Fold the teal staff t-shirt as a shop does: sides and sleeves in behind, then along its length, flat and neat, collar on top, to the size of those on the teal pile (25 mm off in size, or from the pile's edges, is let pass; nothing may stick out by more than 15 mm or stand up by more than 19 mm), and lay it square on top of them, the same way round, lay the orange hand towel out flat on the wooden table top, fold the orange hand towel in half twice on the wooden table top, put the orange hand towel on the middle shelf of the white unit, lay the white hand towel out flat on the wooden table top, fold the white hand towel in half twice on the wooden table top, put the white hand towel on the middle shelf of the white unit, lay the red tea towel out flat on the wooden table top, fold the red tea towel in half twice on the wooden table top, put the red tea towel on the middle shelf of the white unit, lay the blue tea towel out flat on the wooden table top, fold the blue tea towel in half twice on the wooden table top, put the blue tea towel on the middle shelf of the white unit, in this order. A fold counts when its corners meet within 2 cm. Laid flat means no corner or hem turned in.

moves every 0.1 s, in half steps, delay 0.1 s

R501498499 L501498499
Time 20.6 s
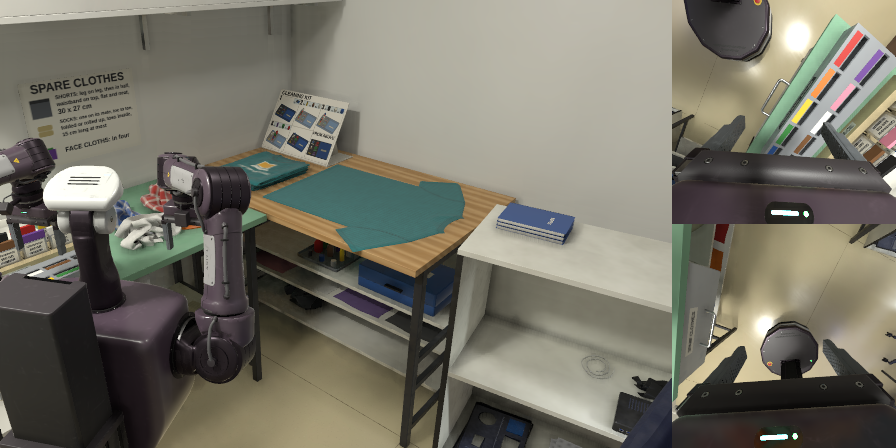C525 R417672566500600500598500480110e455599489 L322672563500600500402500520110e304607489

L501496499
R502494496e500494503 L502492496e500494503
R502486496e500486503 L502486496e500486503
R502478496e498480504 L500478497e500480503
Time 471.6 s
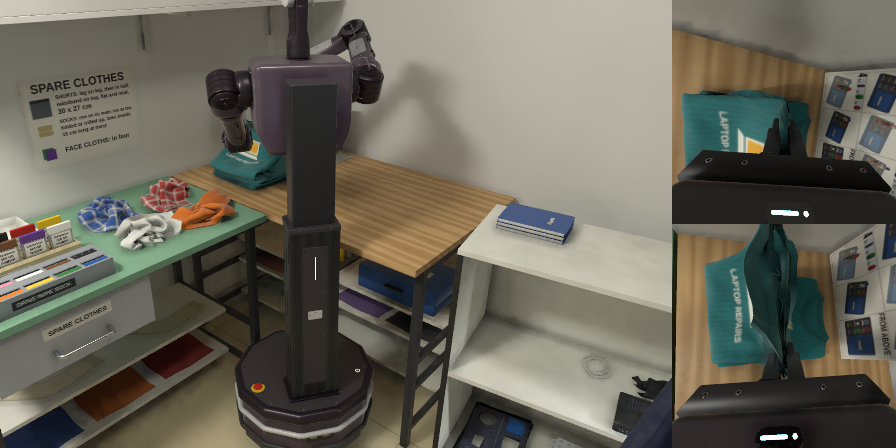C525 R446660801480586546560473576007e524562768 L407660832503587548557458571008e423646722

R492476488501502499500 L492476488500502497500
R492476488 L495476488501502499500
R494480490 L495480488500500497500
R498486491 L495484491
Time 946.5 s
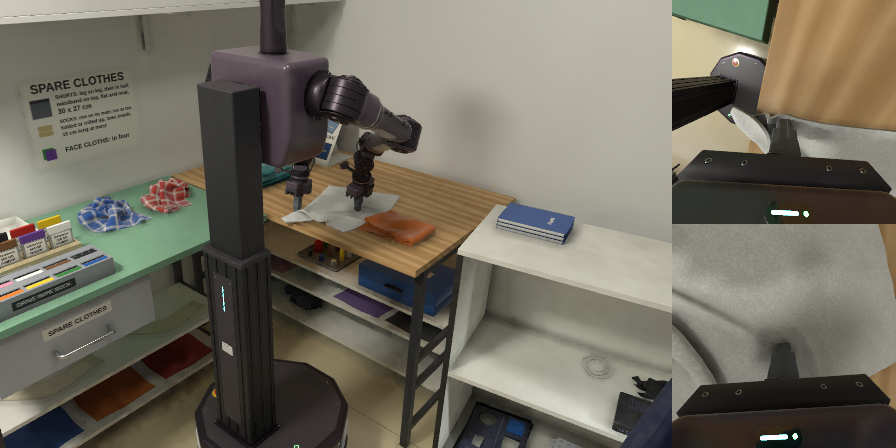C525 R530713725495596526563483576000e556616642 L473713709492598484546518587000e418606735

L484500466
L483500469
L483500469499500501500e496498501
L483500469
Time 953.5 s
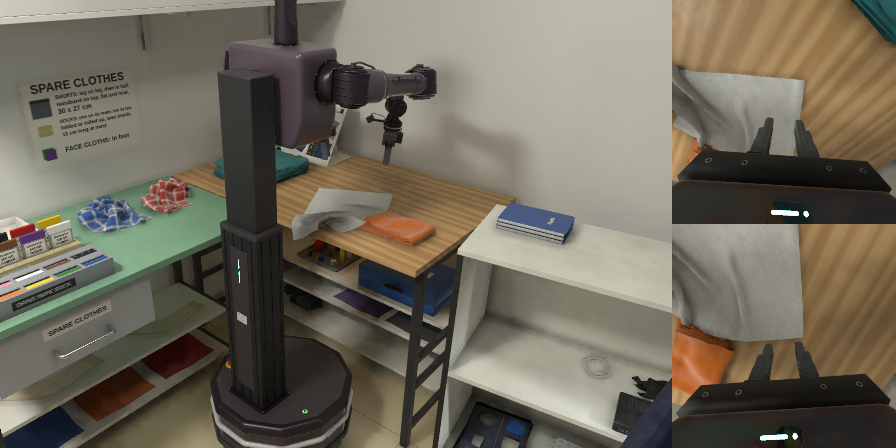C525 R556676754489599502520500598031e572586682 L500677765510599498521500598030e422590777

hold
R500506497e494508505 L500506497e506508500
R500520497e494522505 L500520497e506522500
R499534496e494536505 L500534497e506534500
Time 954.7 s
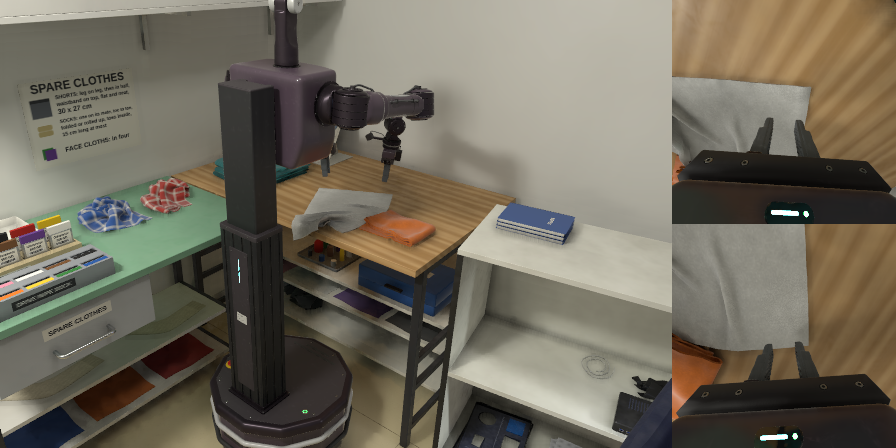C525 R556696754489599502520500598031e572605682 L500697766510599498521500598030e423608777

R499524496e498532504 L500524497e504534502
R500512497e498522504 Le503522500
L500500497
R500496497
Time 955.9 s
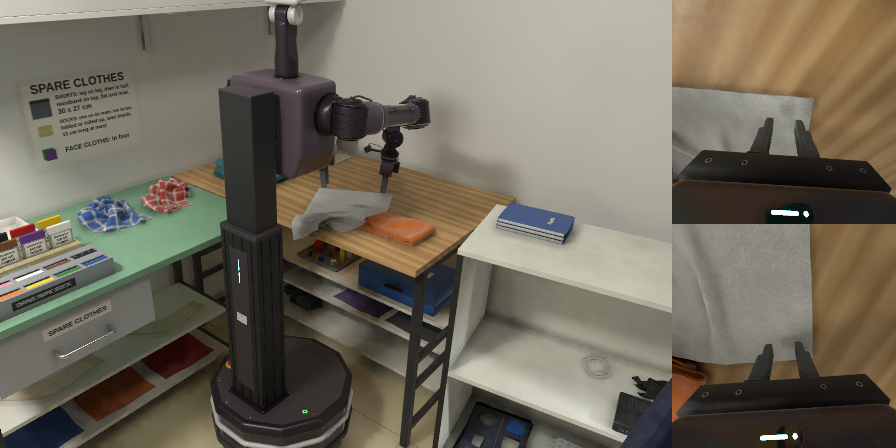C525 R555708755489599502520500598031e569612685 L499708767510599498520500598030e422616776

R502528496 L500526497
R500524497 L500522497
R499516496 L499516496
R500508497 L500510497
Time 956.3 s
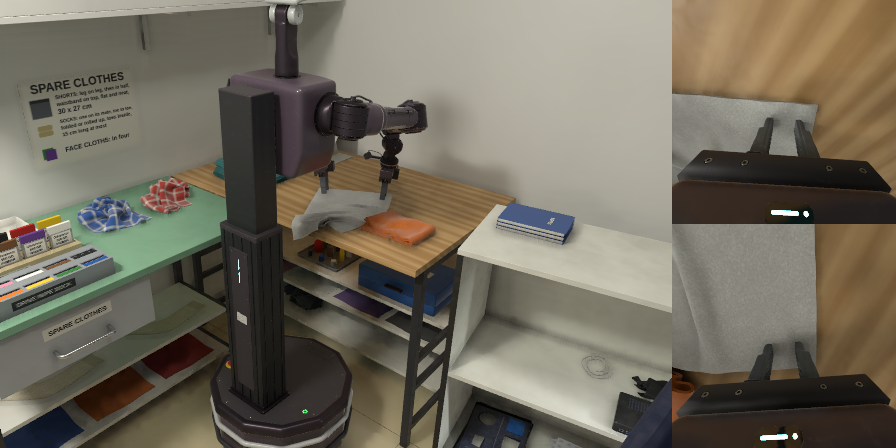C525 R555713755489599502520500598031e567615685 L499713767510599498521500598030e423618776

R504504499500502500497 L507504505500502500500
R510502502500506500509 L512502513500506500500
R517502504501508499500 L520502522501508499500
R519502507501510499500 L528502529503510500500
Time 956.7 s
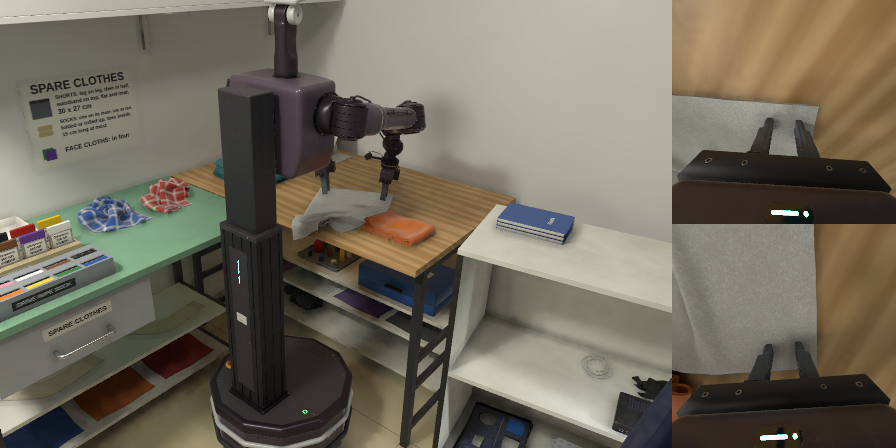C525 R557714756490599503524500597030e567615686 L501714770510599498524500597030e425618776

R522502507501512499500 L529502530503512500500
R522502507501514499500 L529502530501512499500
R524502506501514499500 L529500530501512499500
R522502504501512499500 L529502530501512499500
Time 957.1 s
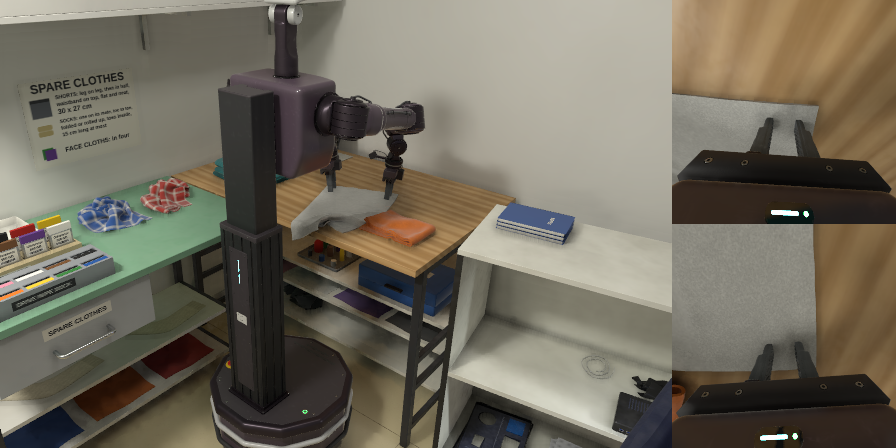C525 R562714758491599505533499594030e566616686 L508713777510599497533499594030e432618776

R522502504503512500500 L529502530503512500500e540494500
R521502503503512500500 L531500529503512500500e538494498
R523502501501512499500 L531502529501512499500e537498497
R523502501501512499500 L530502527501512499500
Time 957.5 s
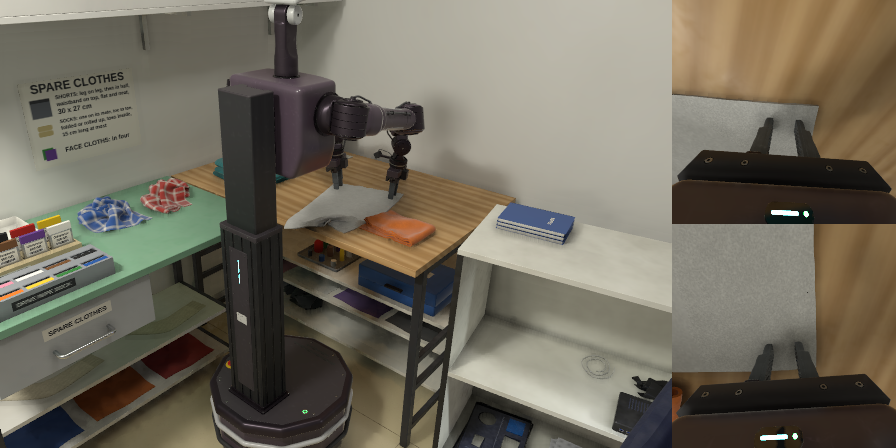C525 R567714760491599507542498591030e566616686 L515714784510599497542498591030e439617776

R521502500501514499500 L530502527501514499500
R523502499501514499500 L531502526503514497500
R524502497501514499500 L534502523504514499500
R523502496501514499500 L536502522503514500500
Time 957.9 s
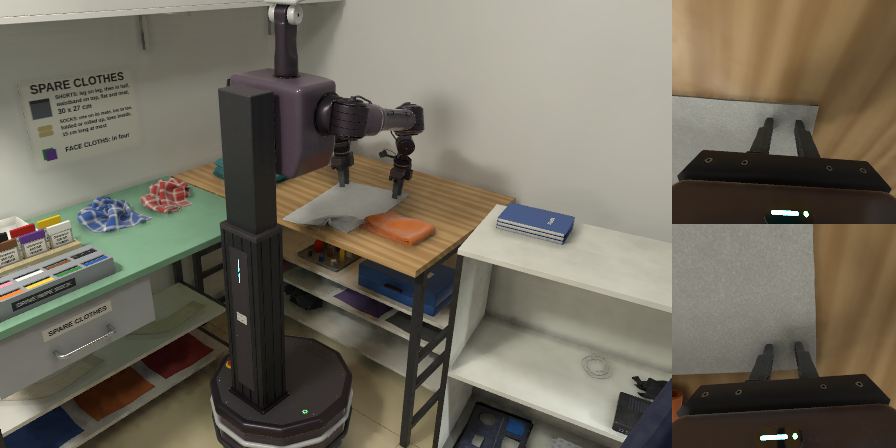C525 R571714760492599508550497586030e566617686 L521714789511599497551497586030e447617775

R523502496501514499500 L537502521501514499500
R523502496501514499500 L537502521503514497500
R522502494501514499500 L539502519503514497500
R520502493501514499500 L539502516501512499500
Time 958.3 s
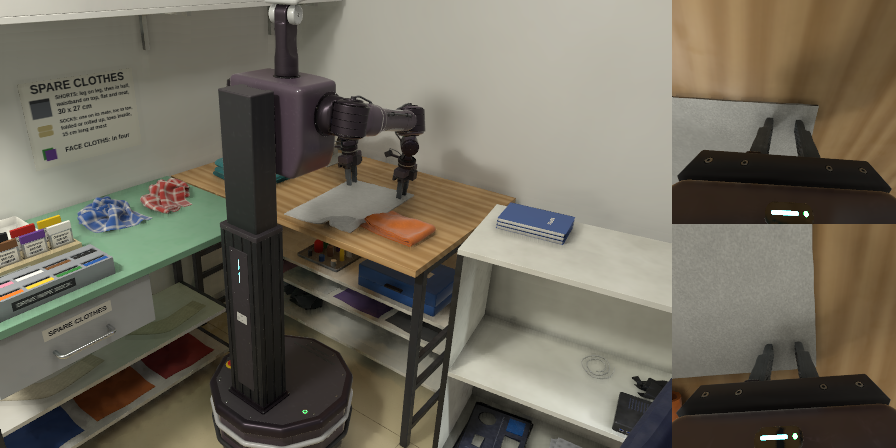C525 R575714760494599510559496581030e567617685 L529713794511599497559496580030e457616772

R517502493501512499500 L532502515501510499500
R515502492501508499500 L522502510501508499500
L511502503
L504502499501502499500
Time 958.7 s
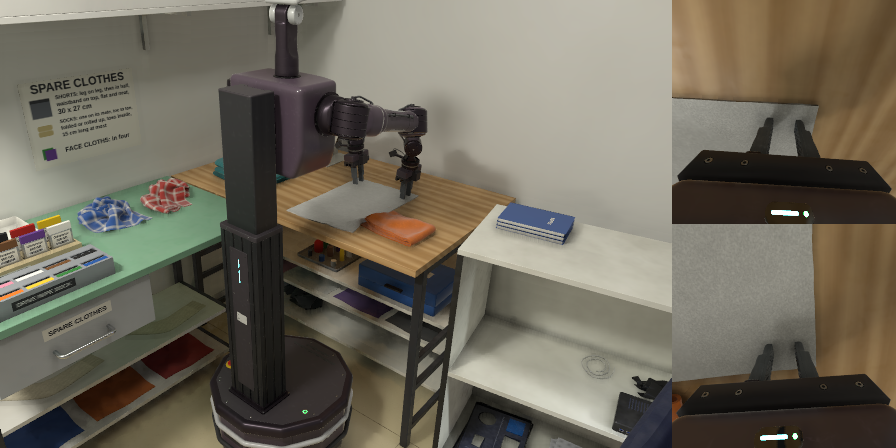C525 R578713760495599511564495577030e568617684 L534713796511599496564496577030e464617768

L500502497
hold
L499500499
R499494496 L499492499
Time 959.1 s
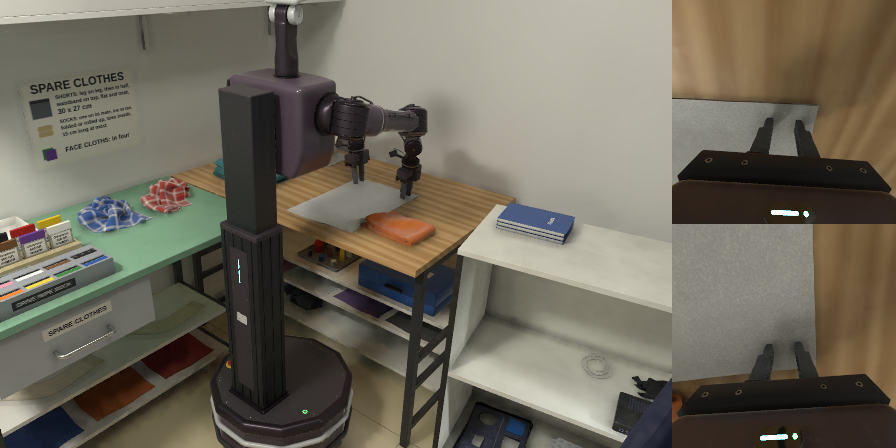C525 R578713760495599511564495577030e568617684 L534713796511599497564495577030e464617768

R499482496500500500504 L500482497501500499504
R500468497499502501500 L499468496500500500500
R500456497499502501512 L497458497499500501512
R500454500497500503500 L501454501497500503500
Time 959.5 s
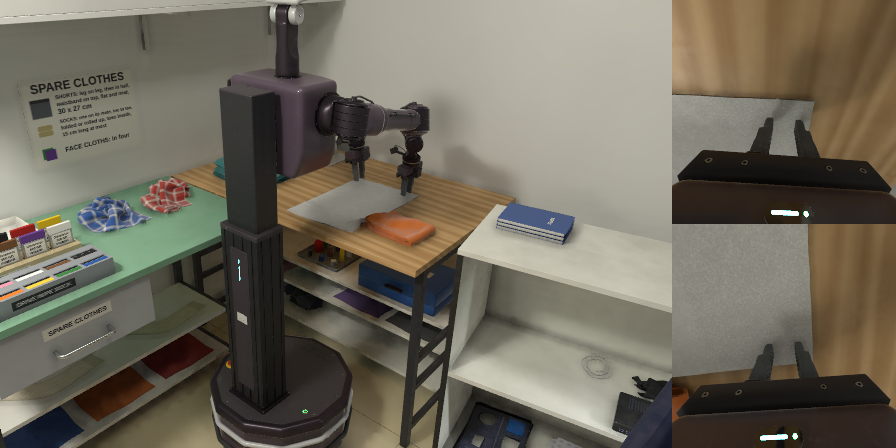C525 R579708760495599510564496577032e570614683 L534708797511599497564496577031e462613770

R504458502496500504514 L504458504496500504515
R504466504496500504500 L505466506496500504500
R504476502 L503476503
R501486499 L500486500499500501500
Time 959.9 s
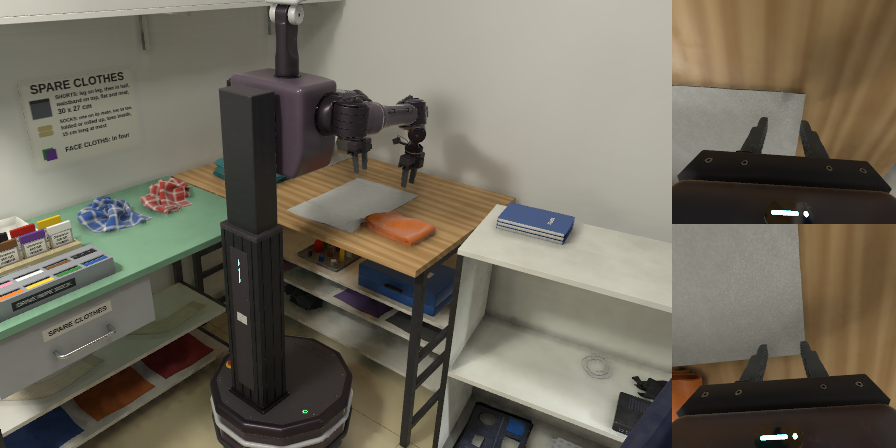C525 R580701762492599507564500577046e566611687 L536700798508599494564499577046e467610768

hold
hold
hold
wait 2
L496498496
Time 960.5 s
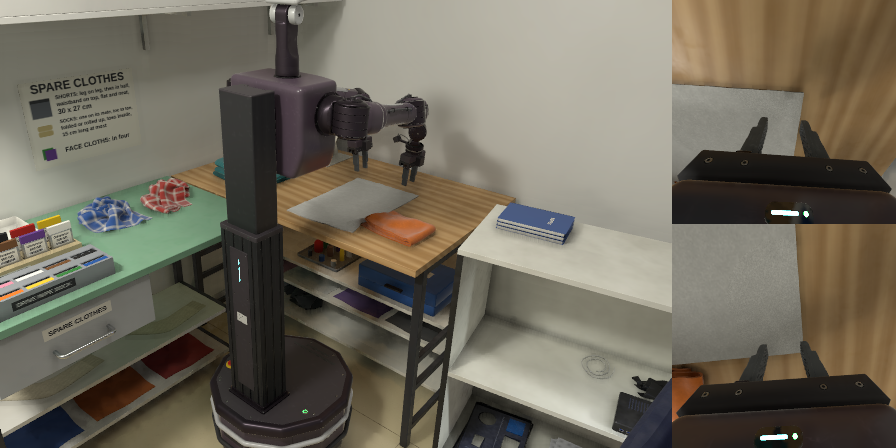C525 R580700762492599507564500577046e566611687 L536700799508599493564500577046e468610767

R493498493 L495498494
hold
R498498494
hold
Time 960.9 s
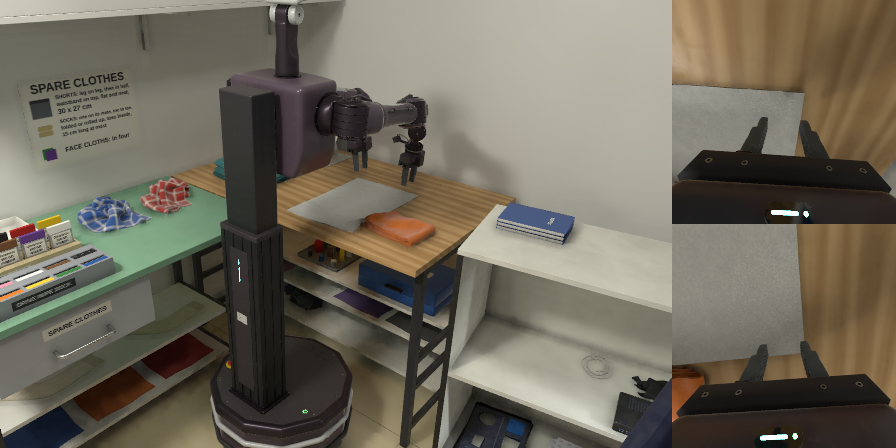C525 R580700761492599507564499577046e566611687 L536700798508599493564500577046e467610768

hold
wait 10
R496498493 L495498494
R494498490 L493498493 B502500500
R491498490 L489498491 B504499500
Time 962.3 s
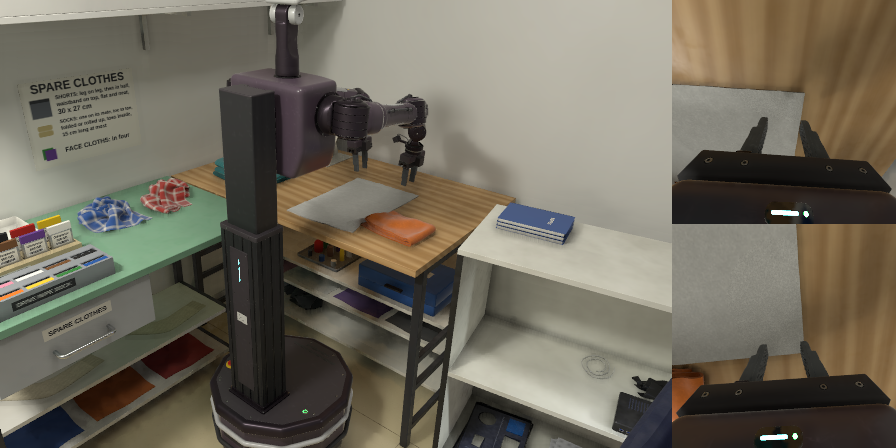C525 R579700761492599507564499577046e567610686 L535700798508599493564500577046e467610768

R488500489 L488498489 B506498500
R485502486499500501500 L484500488 B508498500
R483500483 L483498483 B510498500
R478498482 L480498483 B512497500
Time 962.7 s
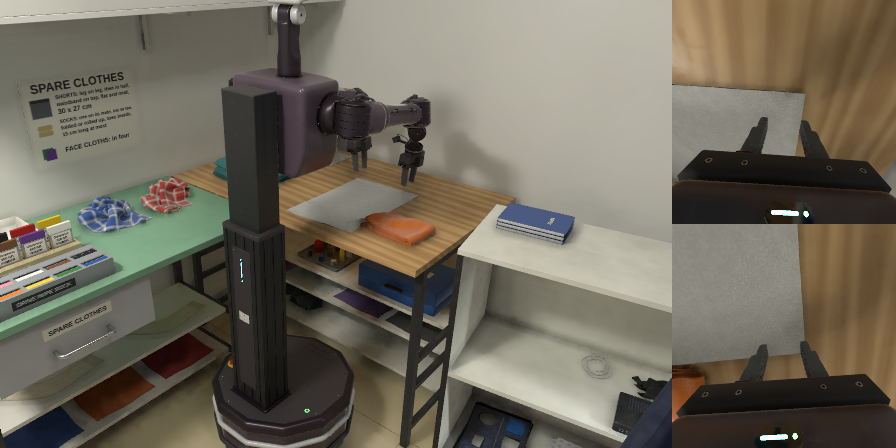C525 R579700761492599507564500577046e573611686 L535700798508599493564500577046e464610773

R477498480 L477498483e478496509 B513497500
R477498480 L476498482e480494510 B514497500
R474498480 L473498479 B514496499
R473498479 L473498479 B515496499
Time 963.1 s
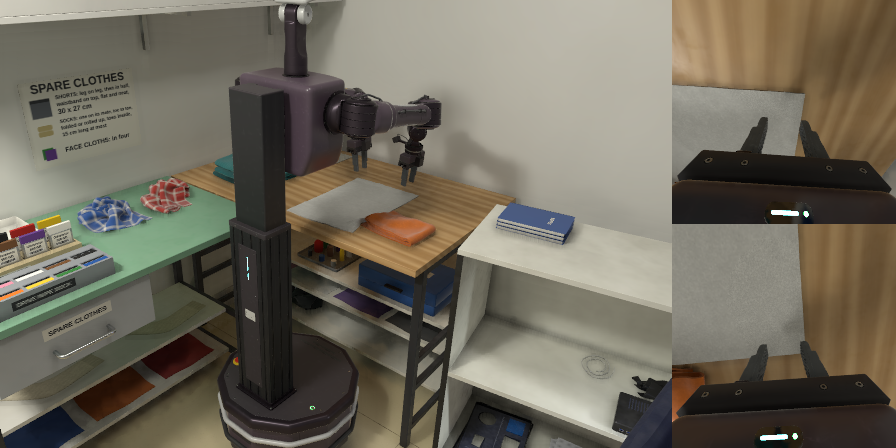C525 R579700761492599507564500577046e582611685 L535700798508599493564500577046e462609780

R474498477e509496492 L474498477 B515496500
R474498480 L474498480 B515497500
R474498480 L474500480 B514497500
R474500480 L476500482 B514497500
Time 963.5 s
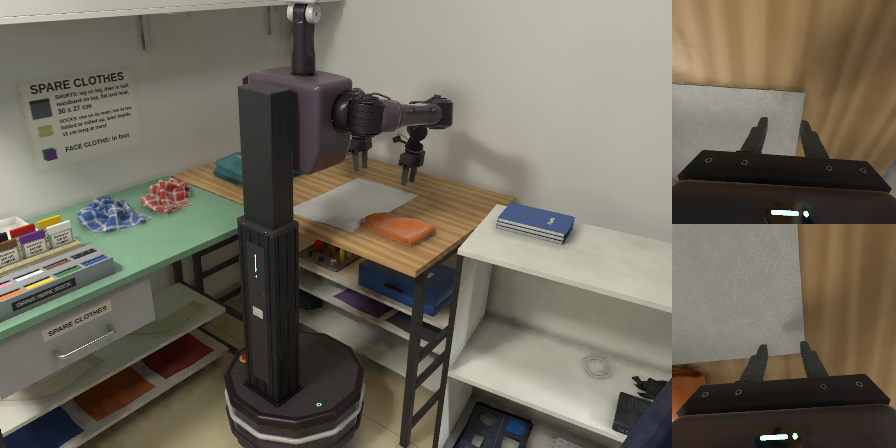C525 R579700761492599507564500577046e590610685 L535700798508599493564500577046e461609786

R478498482 L477498483 B513496500
R481498482 L480498483 B511497500
R483498483 L484498485 B510498500
R484498488 L484498488 B509498500
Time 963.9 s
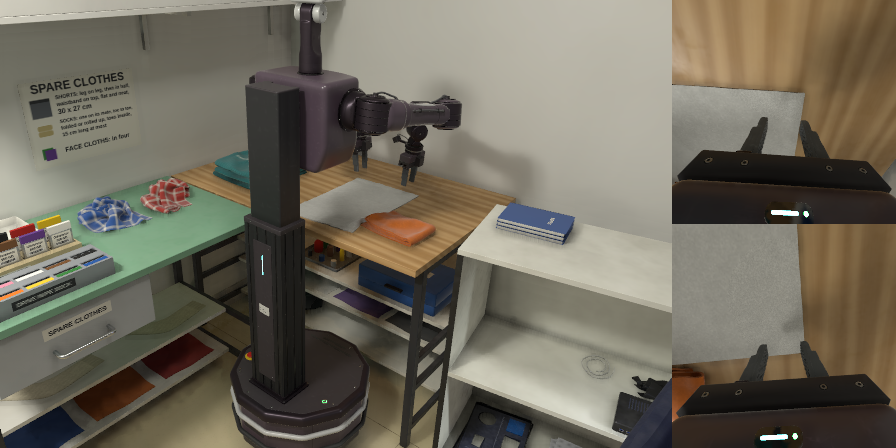C525 R580700761492599507564500577046e596611686 L535700798508599493564500577046e460609790

R488500492 L486498491 B507498500
R491500492 L491498492 B504499500
B502499500
hold
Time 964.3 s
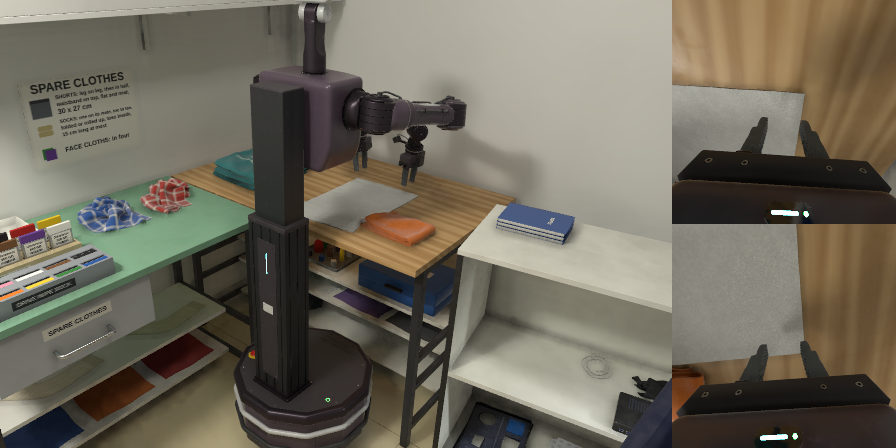C525 R580700761492599507564500577046e599611687 L535700798508599493564500577046e460609791

hold
hold
hold
R508508503497500500500e488496519 L502508506500500503500
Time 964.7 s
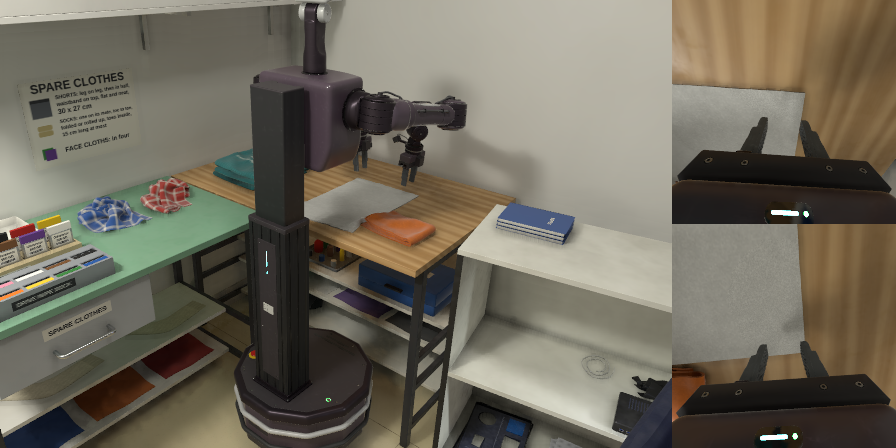C525 R580700761492599507564500577046e599611687 L535700798508599493564500577046e460609791

R518516508496500498500e481490530 L505516514501500504500
R527524516493500498500e469496541 L508524525501500507500
R531530520490500495500 L511530528501500510500
R527530516490500495500 L510532523502500511500e563504481
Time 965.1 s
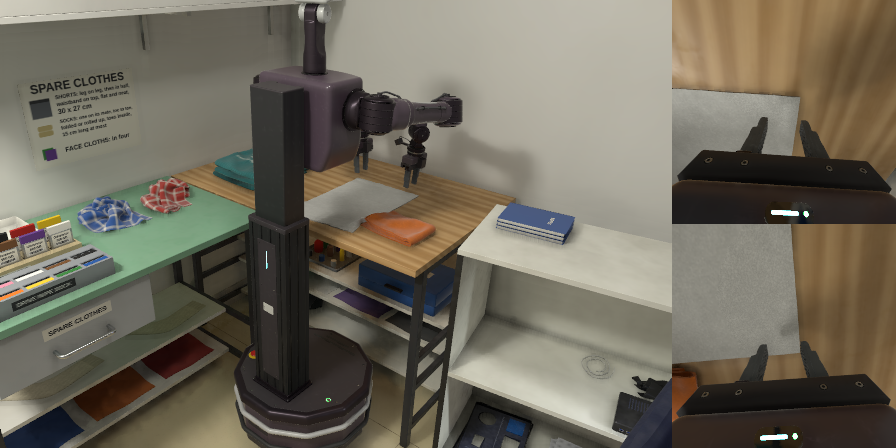C525 R584704764493600502564503577046e592611695 L537704803504600493564503577046e468611789

R519528510489500497500 L506528516502500511500e565500480
R511522503 L502522509502500509500e548504482
R501520499496500498500 L500520503501500504500
R500520494 L499520499501500501500
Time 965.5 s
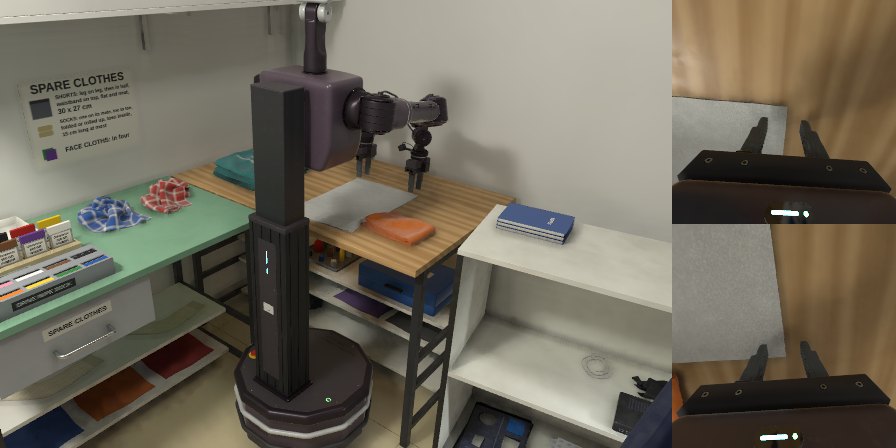C525 R588711767495600495564507576046e585614702 L538711806496600494564507577046e477612787

R499516496 L499518499
R500512497 L499514496
R499508496501500499493 L499506496500500500494
R496502493500500500500 L498502494
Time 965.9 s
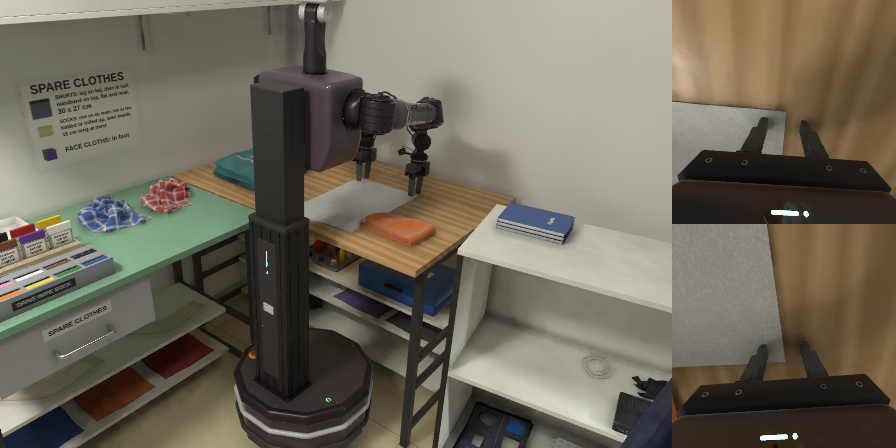C525 R588714767495600494564507576046e583616702 L538714806496600494564507577046e478613786

R495502491499500501486 L495502491499500501487
R494502490497500503500 L494502490497500503500
R491502487497500503482 L492502488497500503481
R492502488497500503500 L491502490497500503500
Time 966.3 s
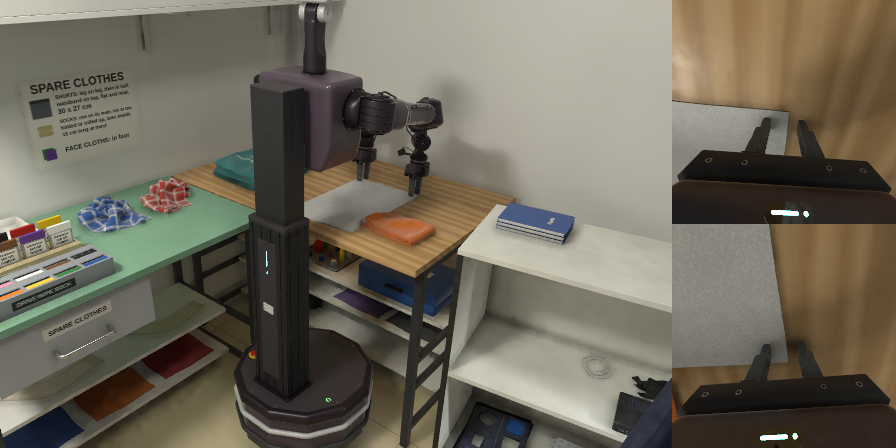C525 R587714766494600493564509576027e583616703 L538714805495600493564508576027e478613786

R495502488497500503493 L492502491496500504490
R492502488496500504500 L492502491496500504490
R492502488494500505492 L492502491496500504494
R492502488494500505500 L491502490494500505500
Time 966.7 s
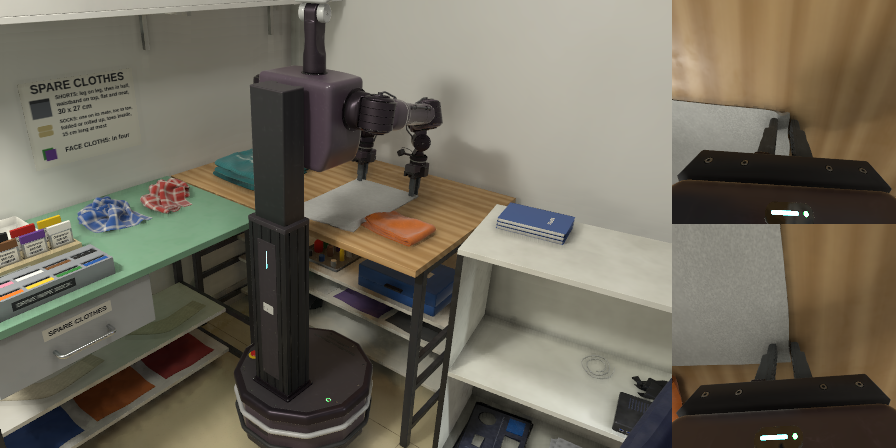C525 R586714765492599491564512576014e581616704 L537714804493599491564512576017e480614785

R492504485491500505493 L491504490491500508491e534502481
R493508483488500508493e440516535 L489504488490500509491e543502476
R492504485491500508500e433522538 L491504490491500508495e541506480
R494504490e452522524
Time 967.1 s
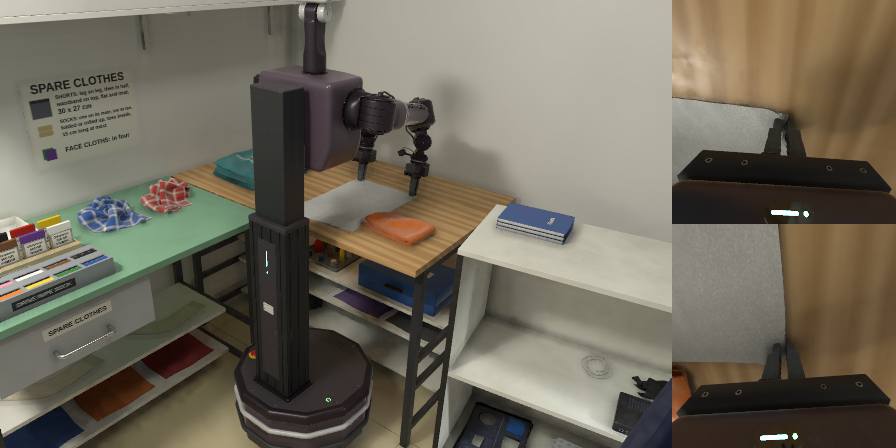C525 R586714764487598485563520575007e572618709 L536714803488598485563520575007e486613782

Re478512511 L495504494498500504500
R495504491
hold
hold
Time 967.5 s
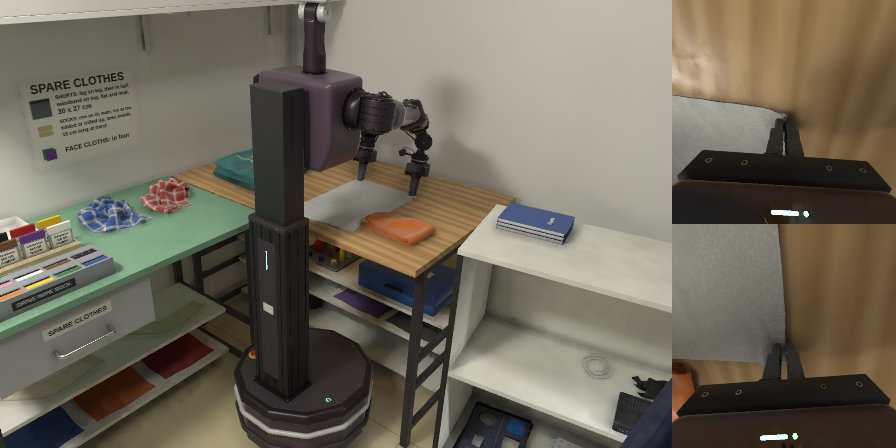C525 R586714764486598484563522575007e570619710 L536714803486598483563522575003e487613781

hold
hold
R496502490501500499505e513500497
R498500494504500496516e535490485
R502496496507500493500e548484479
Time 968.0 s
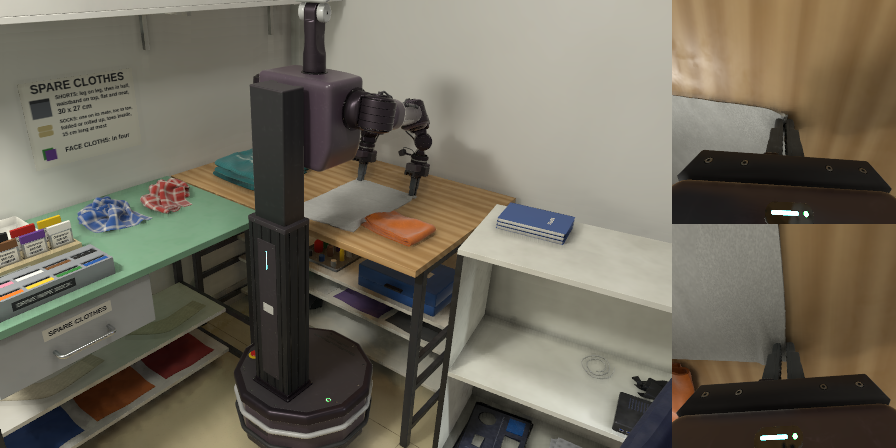C525 R586714764488598486563519575013e574617708 L536714803486597483563522575003e488613781

R504490502510500491532
R508484506512500489500
R504484504512500492511
R504486504510500494500
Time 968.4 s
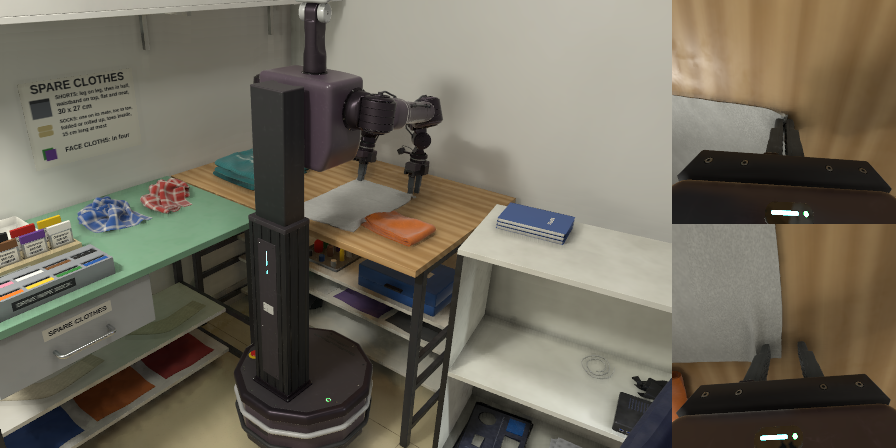C525 R587711765495600494564508576046e584613702 L536714803486597483563522575003e487613781

R503490503506500495500
R500496500503500497500
R499498499
hold
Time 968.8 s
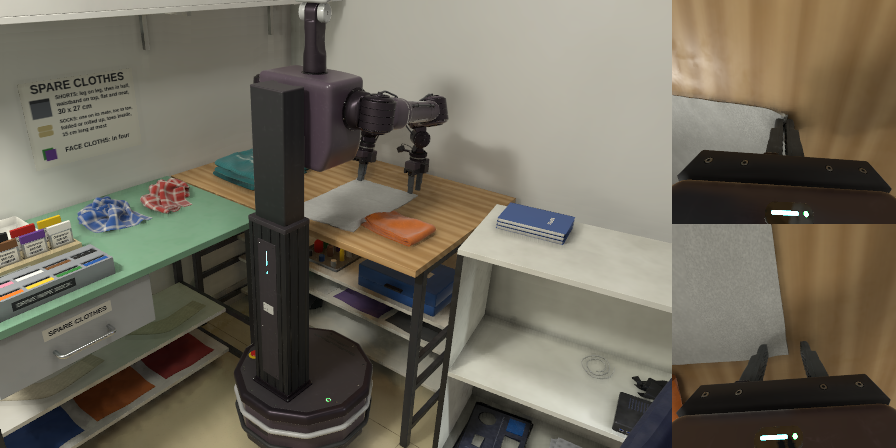C525 R587710766496600496564506576046e586612700 L536714803486597483563522575003e487613781

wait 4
R500500497
hold
hold
hold
R499502499
R500506500501500499500
R499512501
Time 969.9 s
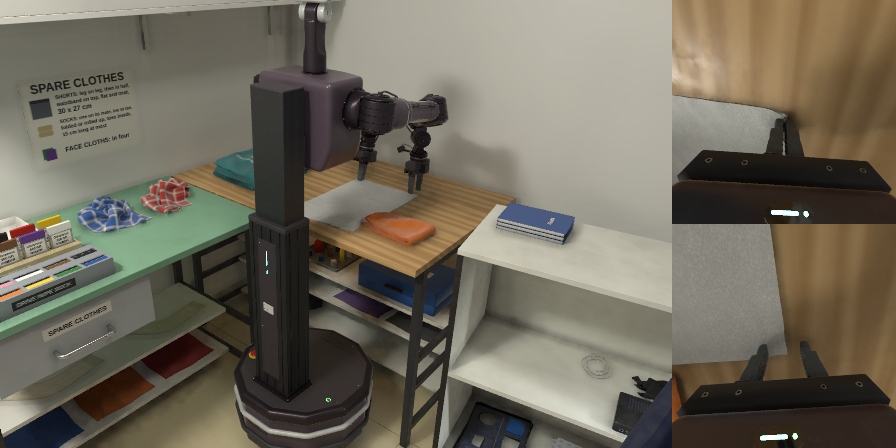C525 R588711766497600496564505577046e586613701 L536714803486597483563522575003e487613781

R499514499501500499500
R499512499
R500508500501500499493
R497504497500500500500
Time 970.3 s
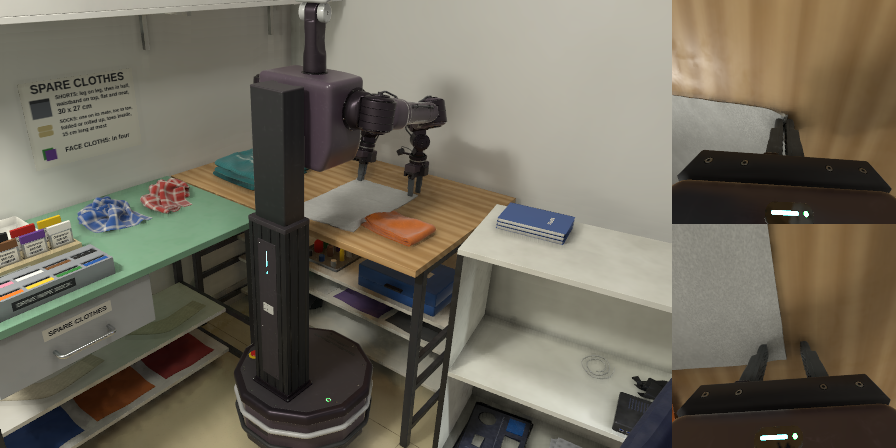C525 R588714767497600497564504577046e585614701 L536714803486597483563522575003e487613781

R495502494500500500487
R493502493499500501500
R495502491499500501493
R494502490499500501500
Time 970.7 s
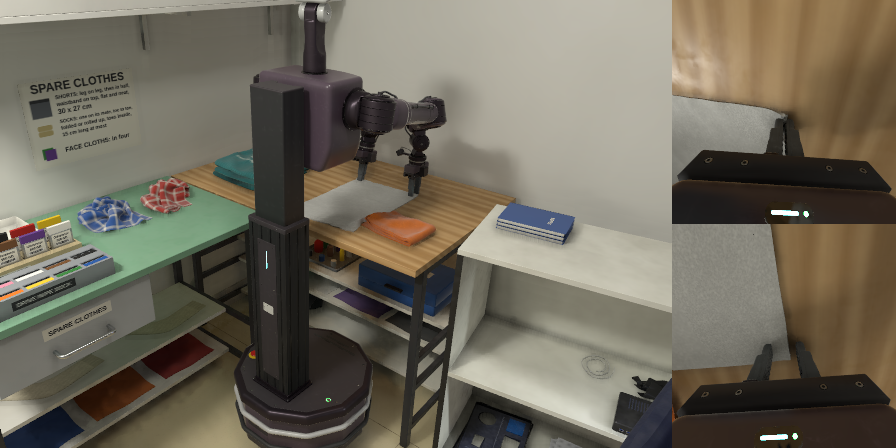C525 R587714766496600496564506577027e585614701 L536714803486598483562522575003e487613781

R495502491499500501492
R494502490
R494502490497500503493
R494502490496500504500
